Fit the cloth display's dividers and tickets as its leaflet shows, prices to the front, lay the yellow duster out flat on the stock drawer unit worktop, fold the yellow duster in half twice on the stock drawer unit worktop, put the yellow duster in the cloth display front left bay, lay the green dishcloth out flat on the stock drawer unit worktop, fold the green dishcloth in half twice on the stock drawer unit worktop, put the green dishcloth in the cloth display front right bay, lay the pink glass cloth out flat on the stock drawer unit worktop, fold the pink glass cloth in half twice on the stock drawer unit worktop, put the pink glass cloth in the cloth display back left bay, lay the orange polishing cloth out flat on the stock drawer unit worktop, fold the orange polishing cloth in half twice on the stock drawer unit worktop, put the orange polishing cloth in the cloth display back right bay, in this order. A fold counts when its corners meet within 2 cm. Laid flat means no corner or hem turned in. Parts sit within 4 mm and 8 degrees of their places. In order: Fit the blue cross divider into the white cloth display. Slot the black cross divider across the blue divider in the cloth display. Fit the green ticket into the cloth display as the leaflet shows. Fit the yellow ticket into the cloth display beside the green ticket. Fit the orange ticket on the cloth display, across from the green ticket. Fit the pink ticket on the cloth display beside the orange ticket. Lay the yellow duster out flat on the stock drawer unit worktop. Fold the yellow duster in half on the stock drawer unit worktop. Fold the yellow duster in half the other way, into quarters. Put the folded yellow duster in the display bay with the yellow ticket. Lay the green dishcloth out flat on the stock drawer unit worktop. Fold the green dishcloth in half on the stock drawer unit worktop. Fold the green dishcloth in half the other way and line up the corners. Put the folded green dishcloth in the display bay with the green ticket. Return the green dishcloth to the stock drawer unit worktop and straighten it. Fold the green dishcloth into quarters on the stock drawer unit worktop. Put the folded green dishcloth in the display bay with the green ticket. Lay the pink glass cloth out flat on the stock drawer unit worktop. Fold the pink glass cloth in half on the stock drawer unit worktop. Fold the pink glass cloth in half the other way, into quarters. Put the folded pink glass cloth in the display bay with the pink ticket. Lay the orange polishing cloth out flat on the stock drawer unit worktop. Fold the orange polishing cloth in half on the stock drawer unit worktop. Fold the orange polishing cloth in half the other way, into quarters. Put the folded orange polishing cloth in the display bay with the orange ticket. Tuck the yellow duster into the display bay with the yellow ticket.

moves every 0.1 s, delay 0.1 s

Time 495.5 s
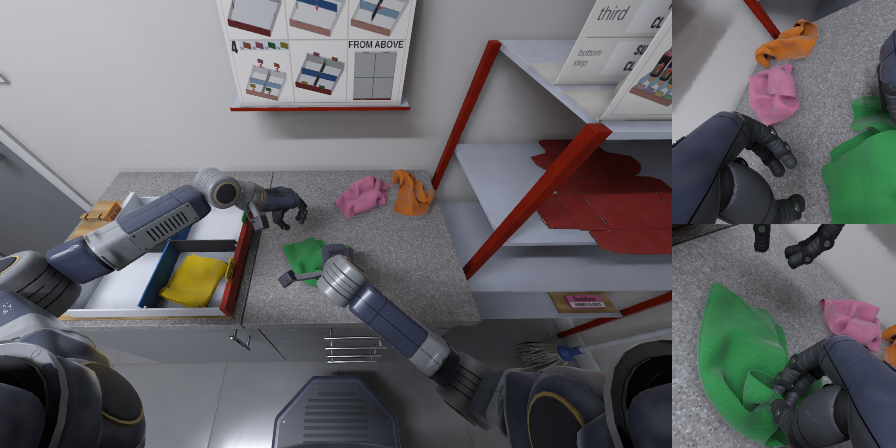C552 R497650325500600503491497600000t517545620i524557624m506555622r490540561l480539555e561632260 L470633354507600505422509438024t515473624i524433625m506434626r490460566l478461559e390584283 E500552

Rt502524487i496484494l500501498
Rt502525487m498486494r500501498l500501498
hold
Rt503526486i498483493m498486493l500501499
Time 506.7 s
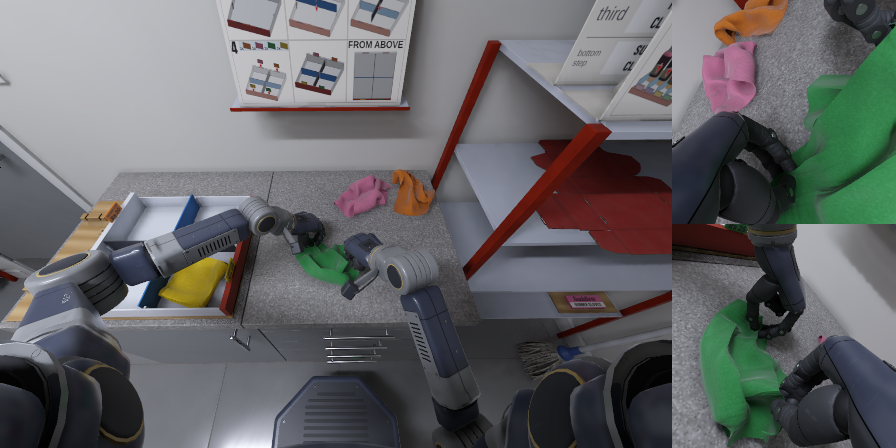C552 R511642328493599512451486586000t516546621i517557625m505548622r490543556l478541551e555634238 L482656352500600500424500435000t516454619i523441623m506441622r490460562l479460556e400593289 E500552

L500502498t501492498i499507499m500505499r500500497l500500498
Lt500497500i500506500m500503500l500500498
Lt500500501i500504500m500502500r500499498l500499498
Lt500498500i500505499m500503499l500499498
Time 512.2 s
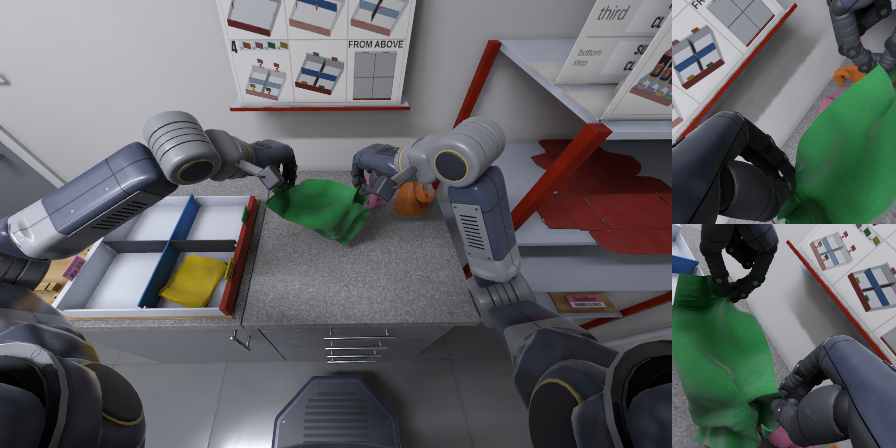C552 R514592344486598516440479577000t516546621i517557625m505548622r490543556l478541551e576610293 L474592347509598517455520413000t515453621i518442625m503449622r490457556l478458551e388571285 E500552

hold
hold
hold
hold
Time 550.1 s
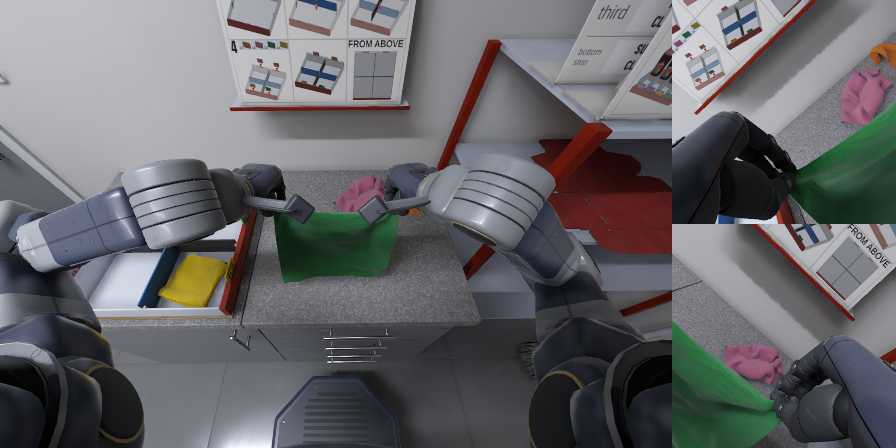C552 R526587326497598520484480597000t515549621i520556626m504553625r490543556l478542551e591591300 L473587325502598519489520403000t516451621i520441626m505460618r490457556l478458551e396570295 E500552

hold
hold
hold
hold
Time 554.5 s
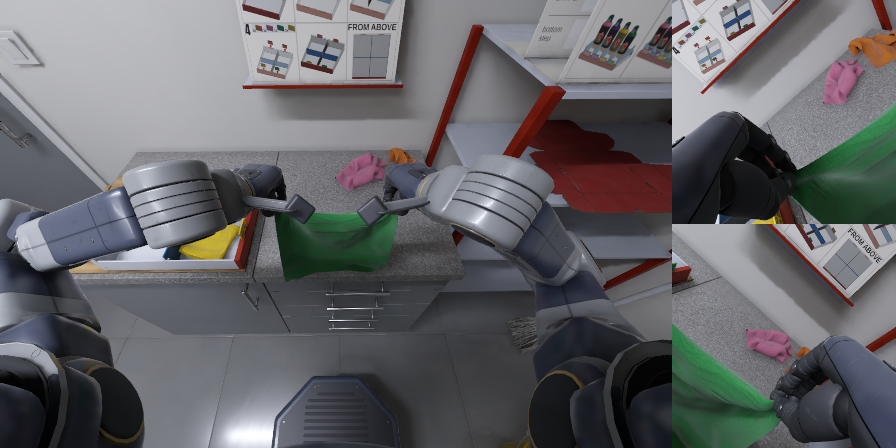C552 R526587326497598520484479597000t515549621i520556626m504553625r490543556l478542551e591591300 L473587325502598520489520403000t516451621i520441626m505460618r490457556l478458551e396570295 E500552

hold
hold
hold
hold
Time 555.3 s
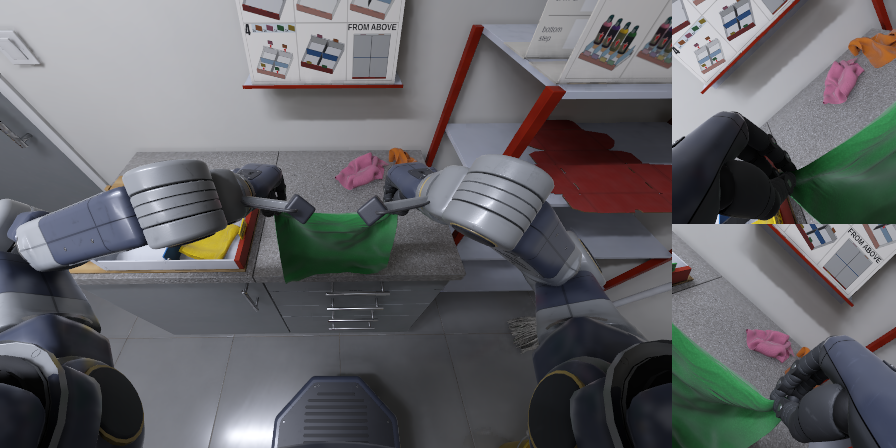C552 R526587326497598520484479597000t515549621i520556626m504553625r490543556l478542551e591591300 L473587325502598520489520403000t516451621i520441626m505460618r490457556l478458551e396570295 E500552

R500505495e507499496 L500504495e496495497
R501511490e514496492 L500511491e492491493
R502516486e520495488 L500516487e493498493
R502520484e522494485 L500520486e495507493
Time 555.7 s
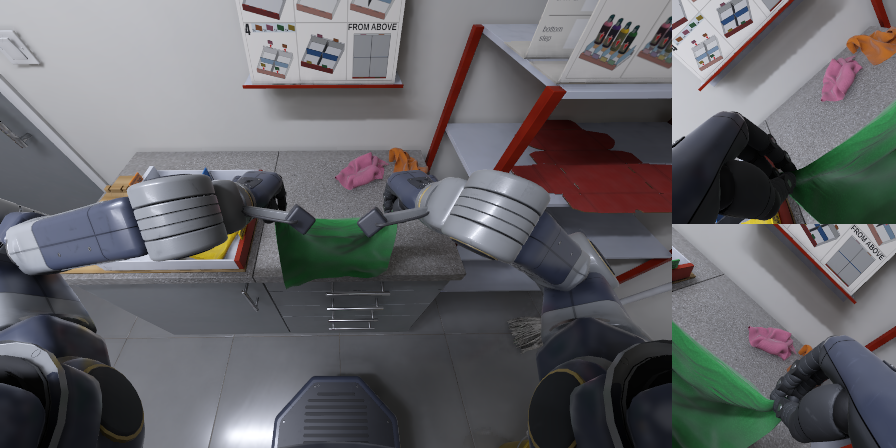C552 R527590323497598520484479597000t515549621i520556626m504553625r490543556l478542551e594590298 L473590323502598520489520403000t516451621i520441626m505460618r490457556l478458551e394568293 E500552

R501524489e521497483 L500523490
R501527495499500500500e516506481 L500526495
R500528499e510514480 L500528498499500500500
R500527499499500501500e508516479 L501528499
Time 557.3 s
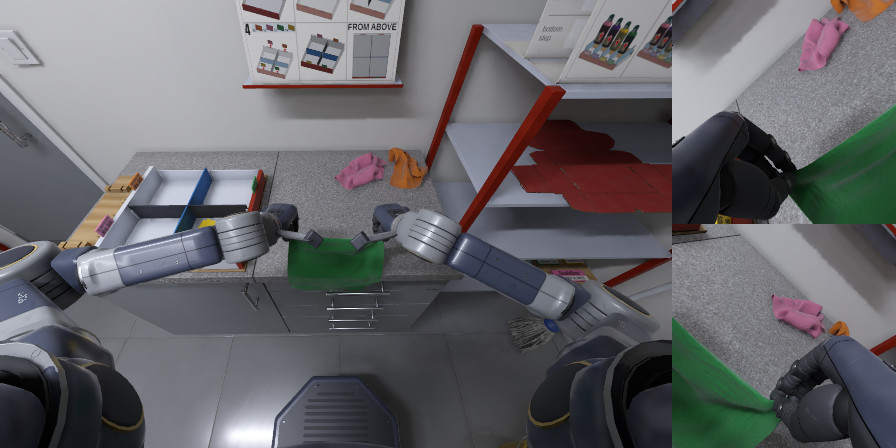C552 R527627340498599511483488598000t515549621i520556626m504553625r490543556l478542551e604600281 L473626340501599511489511401000t516451621i520441626m505460618r490457556l478458551e393583287 E500552

R500515522499500500500e496498508 L500516522
R500516522498500500500e494499507 L499516522499500500500
R500517521498500500500e493500507 L499517521498500500500
R500517520498500500500 L500517520498500500500
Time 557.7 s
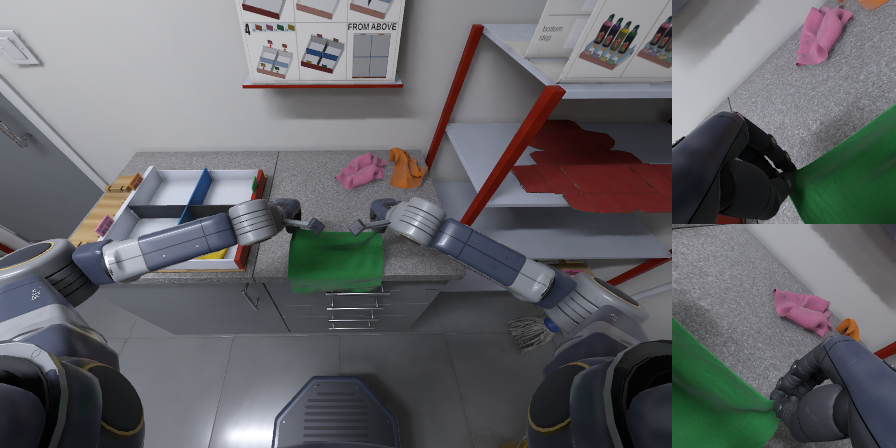C552 R527633349498600509483491598000t515549621i520556626m504553625r490543556l478542551e602599284 L473633349501600509489509401000t516451620i520441626m505460618r490457556l478458551e395584288 E500552

R500518520 L500518520498500500500
R500519519499500500500 L500518520498500500500
R500519519498500499500 L500519519e510502509
R499518520498500499500 L500518519499500501500e511501509
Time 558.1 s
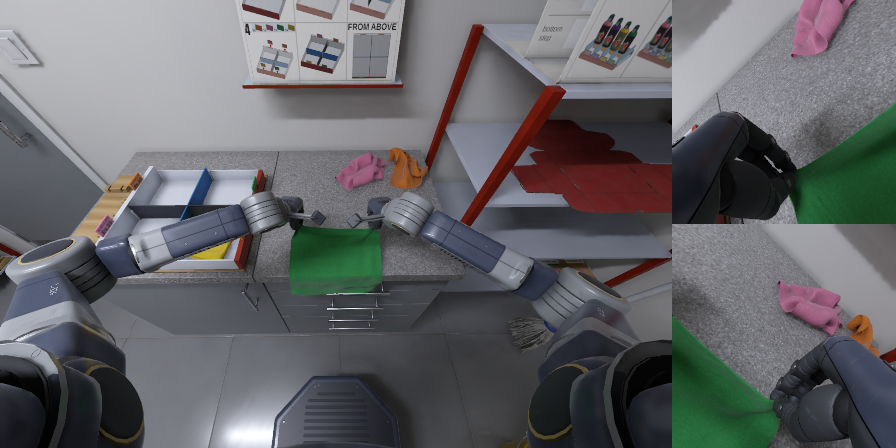C552 R527643359499600505483495598000t515549621i520556626m504553625r490543556l478542551e598600288 L472643359501600505489505401000t516451620i520441626m505460618r490457556l478458551e399586292 E500552

R499514522498500500500 L500514522498500501500e512501510
R500511523 L500510524e512500511
R500507525499500500500 L499506526499500500500e512498512
R500503527 L500504526e514496512
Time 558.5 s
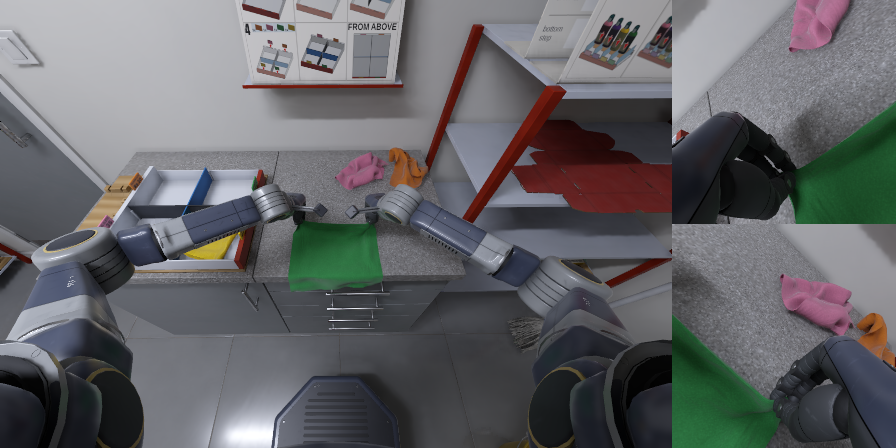C552 R526648370500600502483498599000t515549621i520556626m504553625r490543556l478542551e593598293 L472648370500600502489502401000t516451620i520441626m505460618r490457556l478458551e404586297 E500552

R500502527 L500503527
R501503527500500500500 L500503527500500500500
R500504526499500500500 L500504527
R500503527 L501504527499500500500
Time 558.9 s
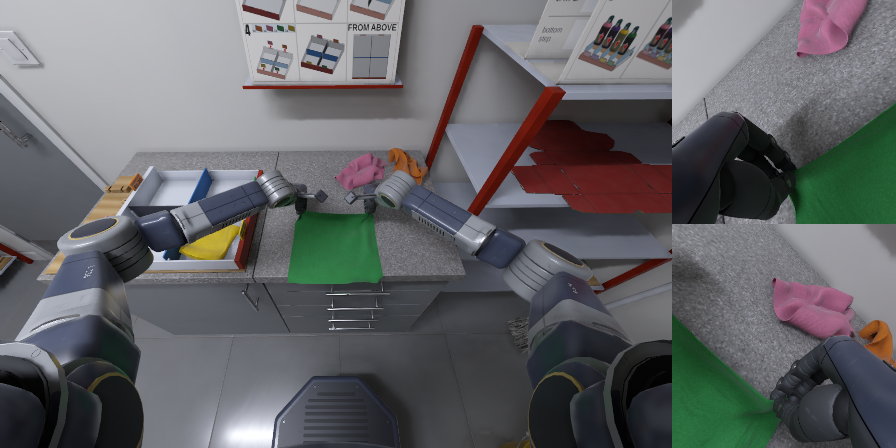C552 R526650382500600501483499599000t515549621i520556626m504553625r490543556l478542551e587595300 L472650382500600501489501401000t516451620i520441626m505460618r490457556l478458551e411585302 E500552

R500504526499500500500 L501504527
R501504525e481490516 L500504525499500500500e522496513
R500506518498500500500 L500506518498500500500
R500507510497500499500 L500507510498500500500
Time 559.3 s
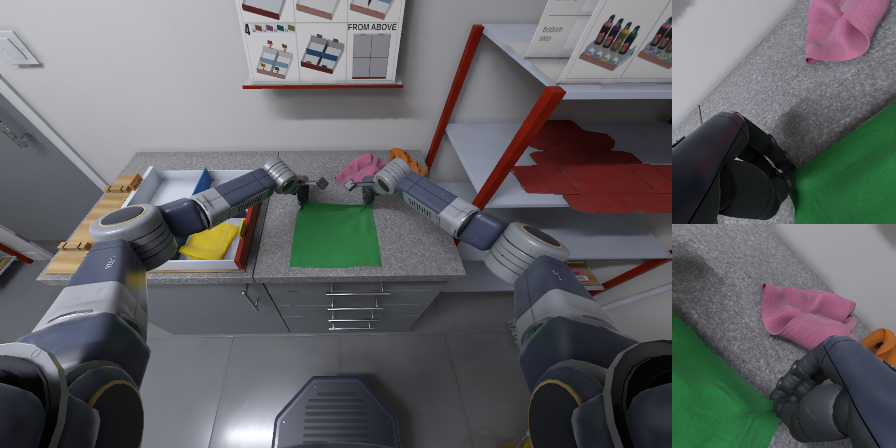C552 R526652392500600499483501599000t515549621i520556626m504553625r490543556l478542551e581592304 L472652392500600498489498401000t516451620i520441626m505460618r490457556l478458551e418584306 E500552

R500504504 L500504503
L500500500
hold
hold
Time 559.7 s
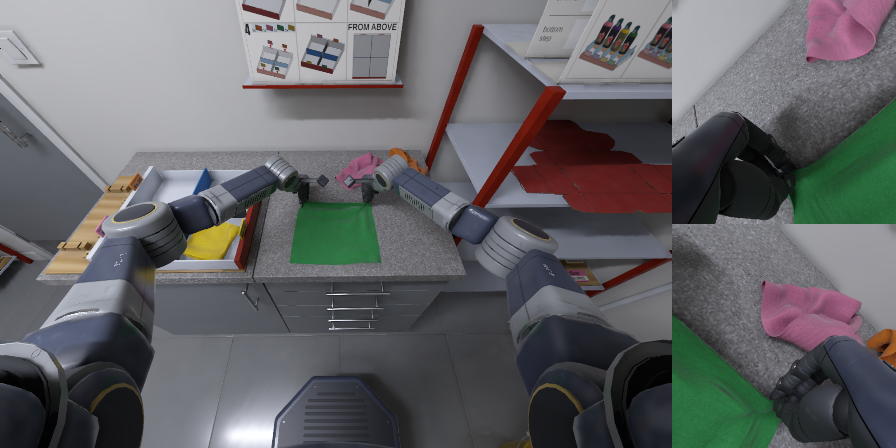C552 R526654394501600496483504598000t515549621i520556626m504553625r490543556l478542551e577591307 L472654394500600497489497401000t516451620i520441626m505460618r490457556l478458551e422584308 E500552

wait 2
R500499500t504523487i499481491m501485491r499500501 L500499500t503478488i500522491m500501500r500501501
R500499502t502509496i501488495m501493495r500498503l501498502 L500498502t501492496i501514495m500495503r500502503l500501501
R500499503t501487502i502503499m502507499r500498505l501498506 L500498504t499513502i503499498m501482506r500503508l501502506
R500499504t500486503i502502499m502505500r500498508l500499505 L500499504t498514504i502501499m501482507r500501505l500502505
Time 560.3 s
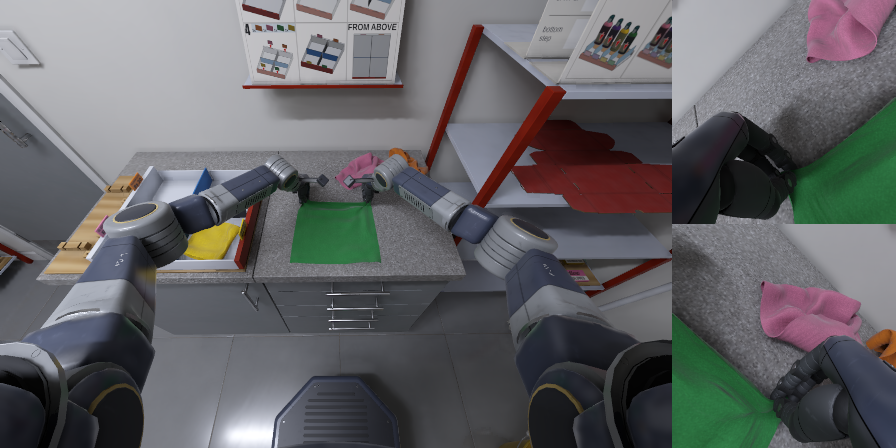C552 R526654395501600496483504598000t515549621i522557626m504554625r490542558l479540552e576591307 L472654395500600497489497401000t518451621i522440626m505458619r490458558l478459552e423584308 E500552

R500499504t500474504i501510499m502514500l500499503 L500499503t497524504i501492499m501477505r500501503
R500498503t500476502i502514499m502516500r500500504l500500502 L500499502t498519502i501489500m501482502r500500502l500500502
R500498501t500488501i501511500m501511500r500500502 L499499501t500511500i500491500m501488500
R500498500t500498500i500503501m500503501l500500502 L500498500m500496500r500500502l501500502
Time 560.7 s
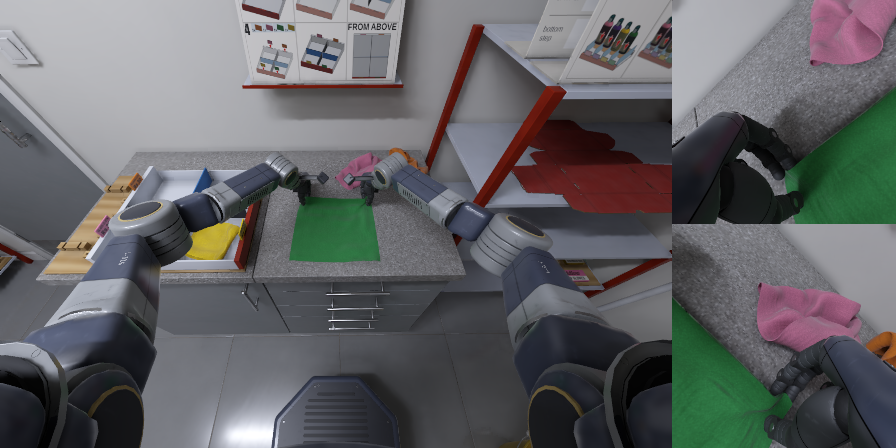C552 R526654397501600496483504598026t515526624i524566625m507567625r490540565l479539557e575590308 L472654396500600497489497401024t515473625i524434625m506434625r490460563l478461557e424584308 E500552

R500495500i500499501m499498501l500500502 L501495500t501500500m500501500r500500502
R500492500 L500491500r500500502l500500502
R500487500 L500487499
R500483500 L500484499l500500501
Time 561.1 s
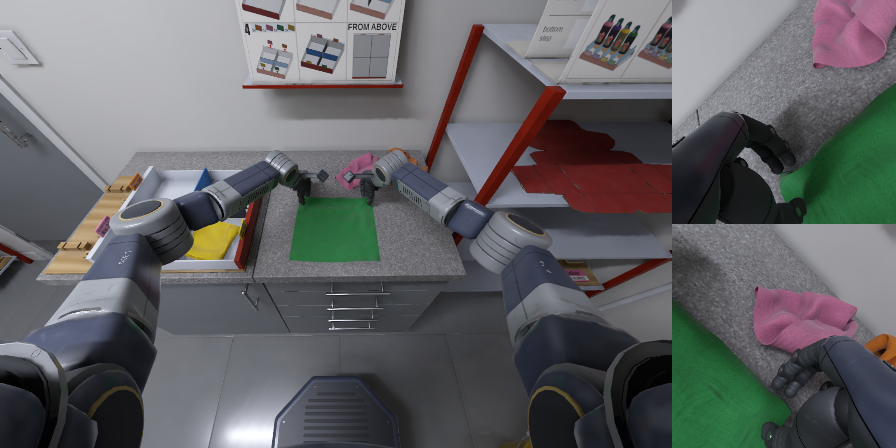C552 R526652397501600496483504598031t515524624i524570626m506570626r490540566l479539559e575589308 L472651397500600497489497401031t515476624i524430625m506431625r490460566l479461559e424583309 E500552

R500481499 L500482499
R500482499 L499482499
R500485498 L499484499
R501488498 L500487499e501491503
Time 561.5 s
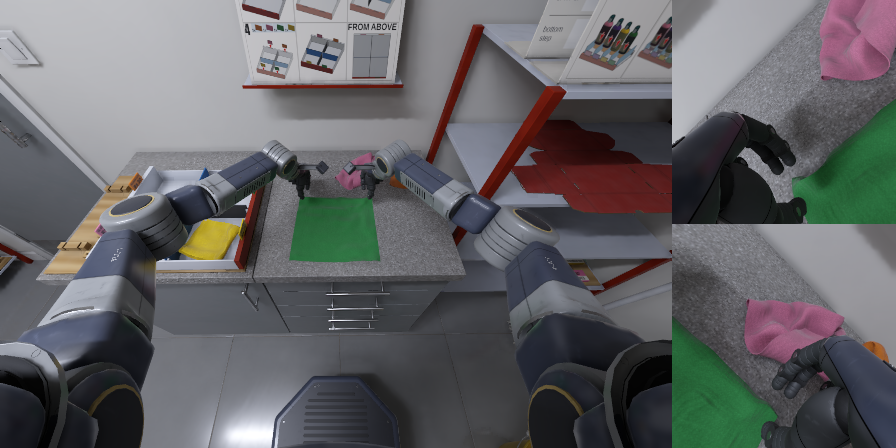C552 R526645398501600497483504598031t515524624i524570626m506569626r490540566l479539559e576587309 L472645397500600497489497401030t515476624i524430625m506431625r490460566l479461560e423581309 E500552

R501492499 L501493498
L500497498
hold
hold
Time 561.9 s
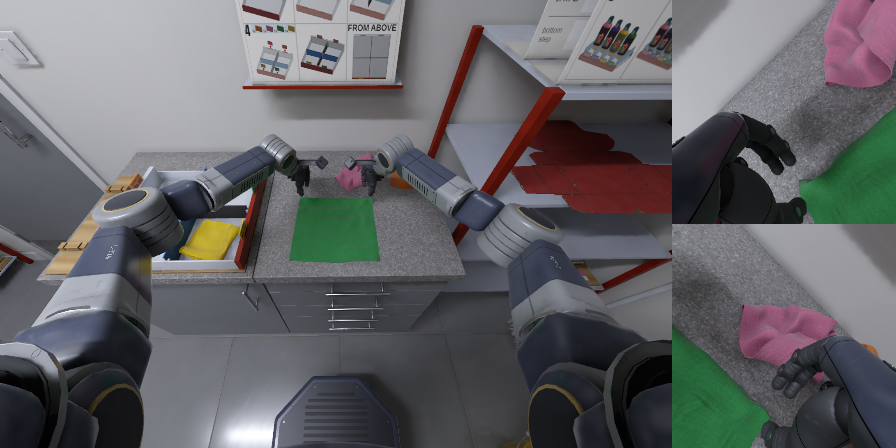C552 R526642398501600496483504598031t515524624i524570626m506569626r490540566l479539559e576586309 L472642397500600497489497401030t515476624i524430625m506431625r490460566l479461560e422578310 E500552

R500503499501501500500t500501500i500499500 L500502500t500499500
R501507499m500499500 L501506500
R502510499502501500500t500505499i499497499m500497499r500500499l500500499 L502510500502500500500t500494499i500503500m500502500r500500499l500500499
R502512499502502500500t500502500i500498500m500498500r500500501l501500500 L501513501t500498500i500502500r500501500l501500500
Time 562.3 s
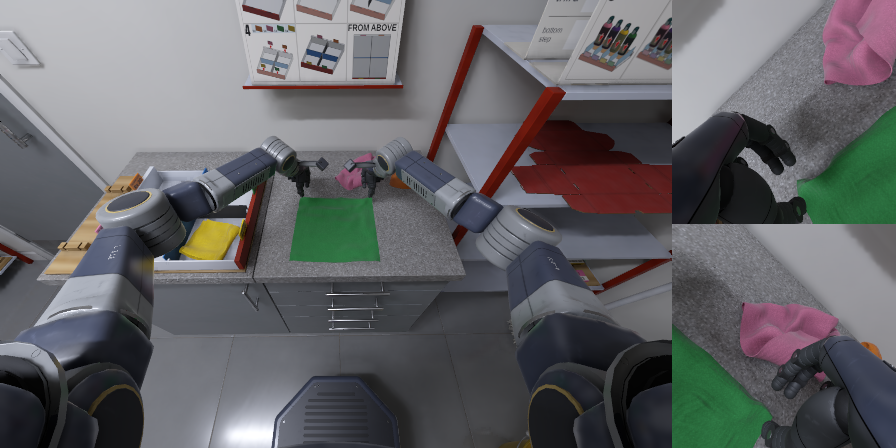C552 R527645398501600498484502599028t515525624i524568625m506568625r490540566l478539559e576588308 L473645398500600498489498401028t515474624i524431625m506431625r490460566l479461559e423580309 E500552

R502514499502502501500t500505499i500497499m500498499r500500499e499505499 L500514502502500500500t500493498i500504499m500503499r500500499l500500499
R501514499502502501500t500499500i500501500m500501500r500500501l500500501 L501513502503500500500t500501500i500501500m500501500r500500501l500500501
R501513499502501500500i500501500m500501500 L501514500
R500513499m500500501 L501513499i500499501m500499501
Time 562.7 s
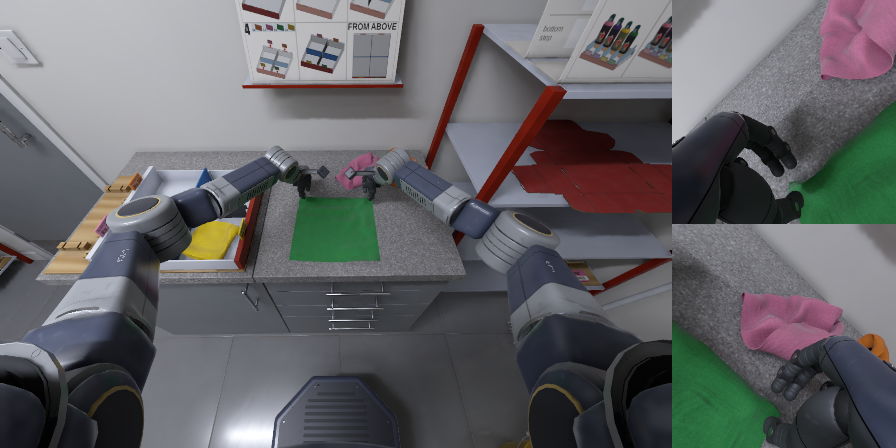C552 R527651398500600501487499599026t515527624i524567625m506568625r490540566l479539560e576590307 L473651399500600500489500401024t515472624i524433625m506433625r490460566l479461560e425583309 E500552

R500511498 L500510499
R500507499 L500507499
R500503499 L500503498
L500500498
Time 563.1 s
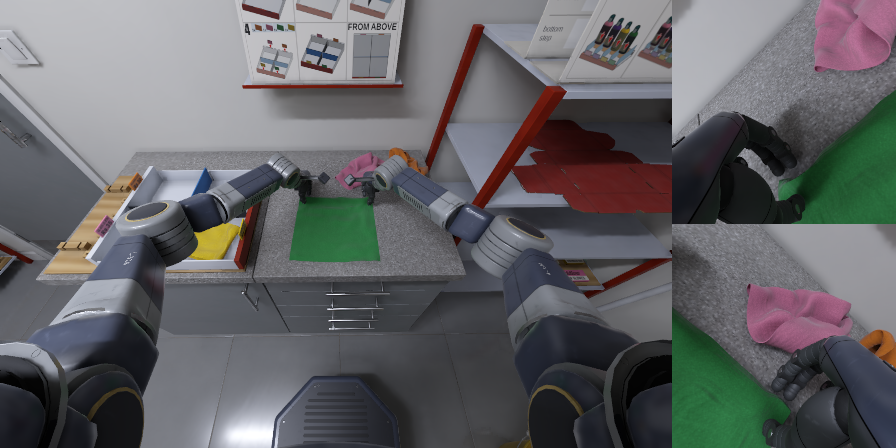C552 R527655398500600501487499599026t515526624i524568625m506567626r490540566l479539560e575591307 L473655399500600501489501401025t515473624i524433626m506433625r490460566l479461560e426585309 E500552

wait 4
L500498498
hold
hold
hold
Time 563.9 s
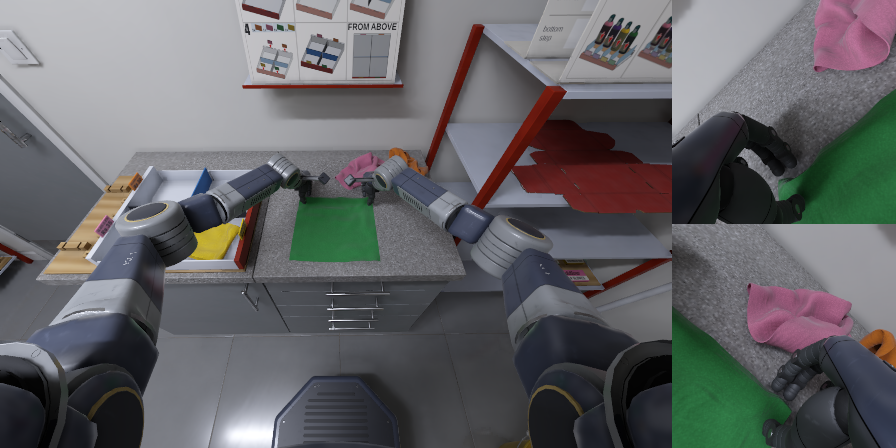C552 R527655398500600501487499599026t515526624i524568625m506567626r490540566l479539560e575591307 L473654399500600501489501401025t515473624i524433626m506433625r490460566l479461560e426585309 E500552

R500500498 L500500498
R500501498 L500501498
R500502499 L500503498
R500503499 L500503499
Rt500502500i500499500m500498499r500500499 L500502499t500498500i500503499m500502499l500500499
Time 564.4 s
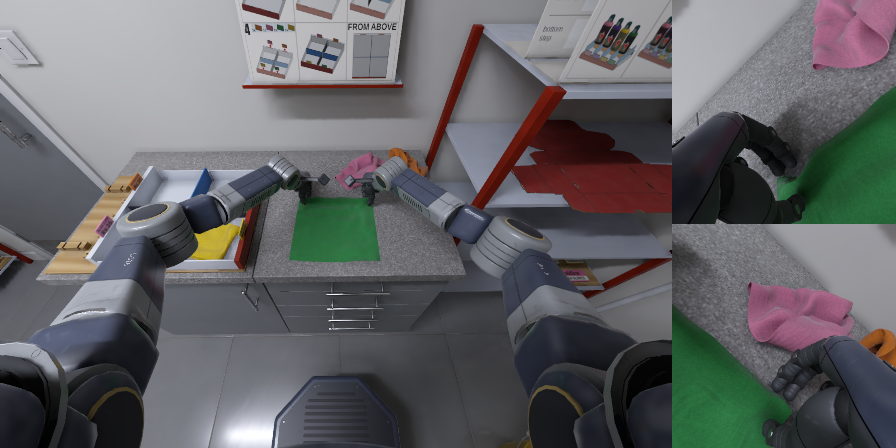C552 R527655399500600501487499599027t515526624i524568625m506567626r490540566l479539560e575592307 L473655399500600501489501401025t515473624i524433626m506433625r490460566l479461560e426585309 E500552

Rt501514497i499494499m500492497r500500498l500500498 L500503499t501489498i499507498m500506498r500500498l500500498
Rt500503500i500499500m500497499r500500499l501500500 Lt500498500i500502499m500502499r500500499l500500499
Rt501514496i499493498m500493498r500500498l501500498 L500504499t501489498i499506499m500505499r500500498l500500499
R500502499t502520492i499489496m499490496r500500497l500500497 Lt501485495i499508498m500507497r500500497l501500497
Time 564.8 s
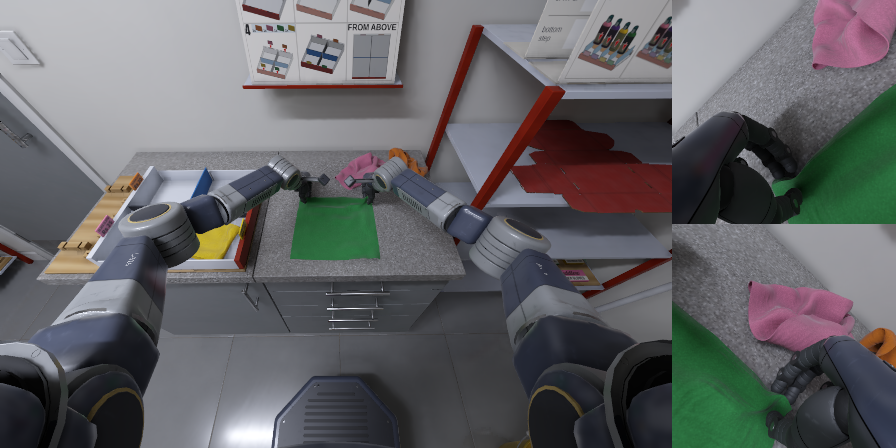C552 R527655399500600501487499599013t516534623i523564625m506561624r490540565l479539559e575592308 L473655400500600501489501401015t515467623i523438624m506437624r490460565l478461559e427586309 E500552

R500503499t502518493i499490497l500500497 Lt501486496m500507498
Rt500506498i500496499m500496499r500500497l500500498 Lt501495498i500504499r500500497
R499501498t500499501i500500501m501500501r500500497l501501498 Lt500502501i500500501m500500501r500500497l500499498
R499502498t499496502i500501501m501501501l501501498 L500502498t500504502m500499501l500500498
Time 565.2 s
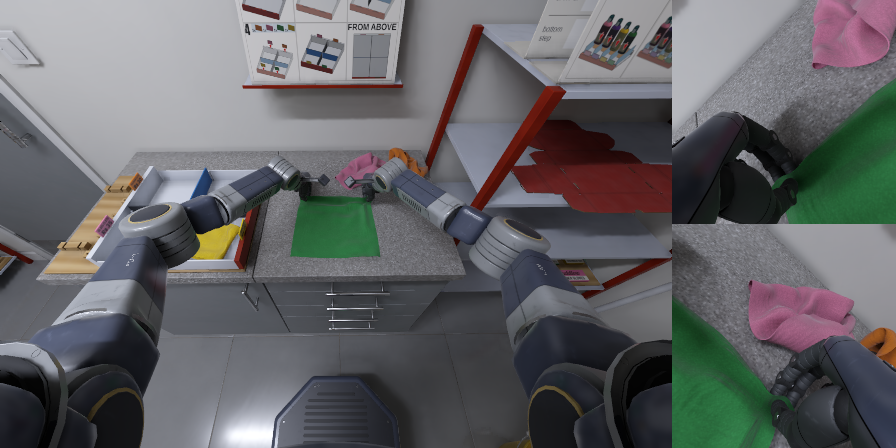C552 R527656399500600501487499599000t517544620i523558623m506556622r490540561l479540555e575592307 L473656400500600501489501401001t516459621i523443623m506442623r490460561l479460555e427586309 E500552

Rt499495503i500501502m500501502r500500497l500501498 Lt499505502i501499501r500500497l500499498
R500503498t499494503i501502502m500501502r500501498l500500498 L500503498t499505502m500499501r500499498l500499498
Rm500501501l500501499 L500504498i501498501m500499501r500498499l500499500
Rt499494502r500501500 Lt500505502m500499501r500499501
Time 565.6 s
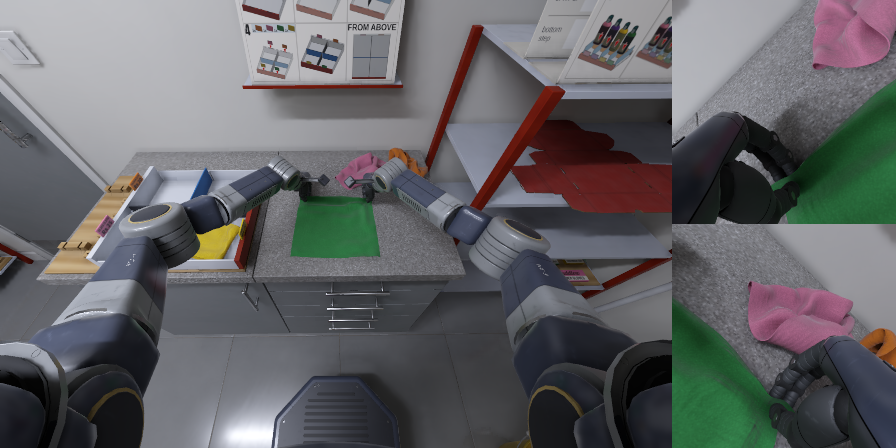C552 R527656399500600502487498599001t516541622i523557624m506556624r490541558l479541553e575592308 L473656400500600501489501401003t516461622i523444624m506441624r490459559l479459553e427586309 E500552

Rt499493502i500504501m500503501r500500503l500500502 Lt500506502i500496501m500498501r500500502l500500502
Ri501502501r500499508l501498507 Lt500503501i500498501m500499500r500501507l500502506
Rt499492503i501503502 Lt500495499i500502500m500503499r500501504l500501504
R500504498t500493502i501503501l500499504 Lt501488496i499506498m499507497r500500499l500500499
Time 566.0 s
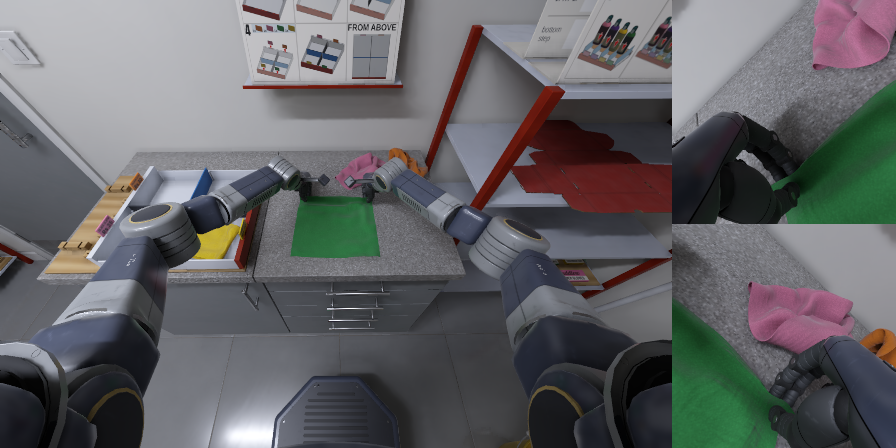C552 R527656399500600502487498599004t515539622i523558624m506558625r490540564l479540557e575592308 L473656400500600501489501401005t516461622i523443624m506440624r490460563l479461557e427586310 E500552

R500504498t500501500i500501500m500498499r500501500l499500500 L500504498t501486495i499506498m499508497r500500497l501499497
R500504498t501506498i499498499m500495498r500500497l500500497 Lt501495498i499503499m500503499r500500497
Rt501505499 Lt500497499m500501500r500500497l501499498
R500503498t502512496i499493498m500494498r500500497 Lt501489496i499507498m500504499l500500498
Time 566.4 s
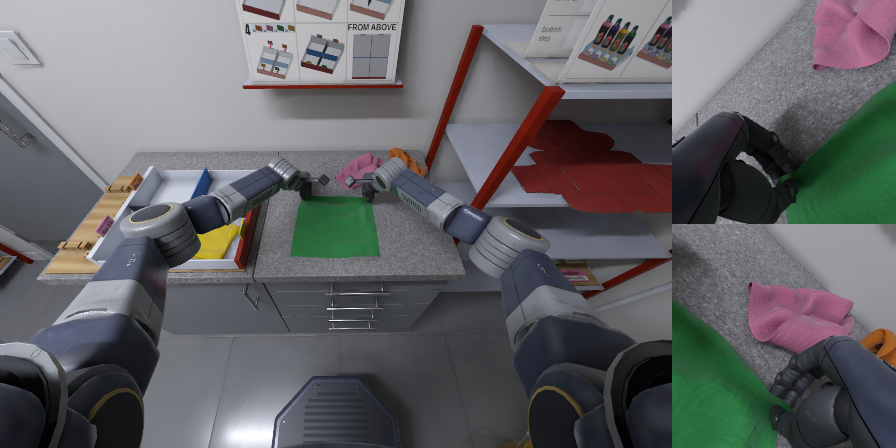C552 R527656399500600501487499599000t516542622i523558624m506555623r490540564l479539557e574592308 L473656400500600501489501401000t516458622i523444624m506445623r490460560l479460555e427586309 E500552

Rt503521490i498488495m499490495r500500497l500500498 Lt503478490i498512496m499509496r500499498l500500498
Rt504527486i498485494m499486493l500500498 Lt504473486i498515494m499512494r499499498l500500498
Rt504527486r500500497l501501498 Lt504472485i498516493m500512494
R500503498t504526485r500500497l501501498 Lm500511494r500499498l500499499
